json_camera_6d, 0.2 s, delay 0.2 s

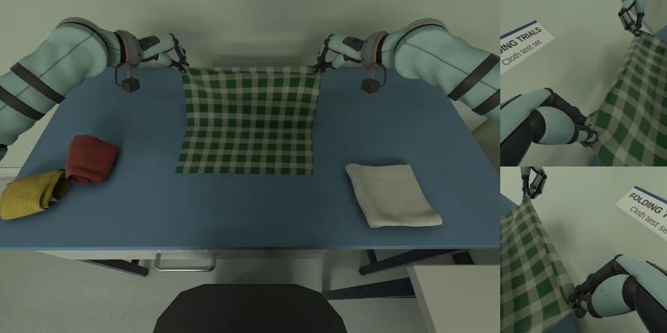R 163 -231 537, -30 19 94, -61 -79 -3, 0, tips 12 44 101, 19 41 105, 4 31 101. L -157 -232 537, 31 20 93, -63 78 5, 0, tips 14 -38 105, 19 -44 106, 3 -38 105. Base. Head 0 48. Camera 1298, 0 -52 -86
{"right": {"position": [0.163, -0.231, 0.537], "rotation": [-0.738, 0.577, -0.351, -0.607, -0.794, -0.030], "gripper": 0.000, "thumb": [0.012, 0.044, 0.101], "index": [0.019, 0.041, 0.105], "middle": [0.004, 0.031, 0.101]}, "left": {"position": [-0.157, -0.232, 0.537], "rotation": [0.714, 0.599, -0.362, -0.629, 0.776, 0.045], "gripper": 0.000, "thumb": [0.014, -0.038, 0.105], "index": [0.019, -0.044, 0.106], "middle": [0.003, -0.038, 0.105]}, "base": [0.000, 0.000, 0.000], "head": [0.000, 0.839]}

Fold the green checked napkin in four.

{"right": {"position": [0.163, -0.244, 0.575], "rotation": [-0.744, 0.573, -0.345, -0.601, -0.799, -0.031], "gripper": 0.000, "thumb": [0.017, 0.066, 0.088], "index": [0.015, 0.020, 0.094], "middle": [0.005, 0.028, 0.099]}, "left": {"position": [-0.157, -0.243, 0.570], "rotation": [0.720, 0.594, -0.358, -0.624, 0.781, 0.041], "gripper": 0.000, "thumb": [0.018, -0.073, 0.086], "index": [0.014, -0.020, 0.093], "middle": [0.005, -0.028, 0.099]}, "base": [0.000, 0.000, 0.000], "head": [-0.001, 0.839]}
